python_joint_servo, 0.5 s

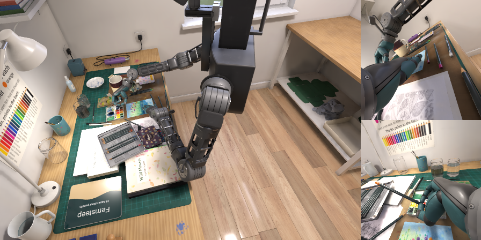R joints 46 20 -50 66 83 -46 11, 631 8 808, -27 66 -70, 93 37 -1, 0, tips 17 36 106, 19 53 107, 6 45 62, -10 44 56. L joints 8 29 -48 116 15 -49 14, 420 0 732, 17 -16 -97, -71 66 -23, 25, tips 55 -104 75, 25 -137 104, 4 -150 105, -17 -142 101. Torso joints 369. Base. Camera 23 804 1678, 18 -64 -75, -98 -22 -5
right.servo_j([0.804, 0.344, -0.878, 1.159, 1.451, -0.807, 0.185])
right.gripper.move(0.000)
right.move_thumb(0.017, 0.036, 0.106)
right.move_index(0.019, 0.053, 0.107)
right.move_middle(0.006, 0.045, 0.062)
right.move_ring(-0.010, 0.044, 0.056)
left.servo_j([0.145, 0.506, -0.835, 2.025, 0.264, -0.860, 0.241])
left.gripper.move(0.025)
left.move_thumb(0.055, -0.104, 0.075)
left.move_index(0.025, -0.137, 0.104)
left.move_middle(0.004, -0.150, 0.105)
left.move_ring(-0.017, -0.142, 0.101)
torso.move(0.369)
base.move(0.000, 0.000, 0.000)

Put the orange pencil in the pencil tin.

right.servo_j([0.801, 0.346, -0.877, 1.166, 1.447, -0.801, 0.183])
right.move_thumb(0.018, 0.050, 0.099)
right.move_index(0.023, 0.037, 0.092)
right.move_middle(0.006, 0.045, 0.063)
left.servo_j([0.245, 0.637, -0.763, 2.170, 0.521, -1.020, 0.177])
left.gripper.move(0.030)
left.move_thumb(0.056, -0.104, 0.074)
left.move_index(0.027, -0.143, 0.097)
left.move_middle(0.004, -0.154, 0.101)
left.move_ring(-0.017, -0.145, 0.098)
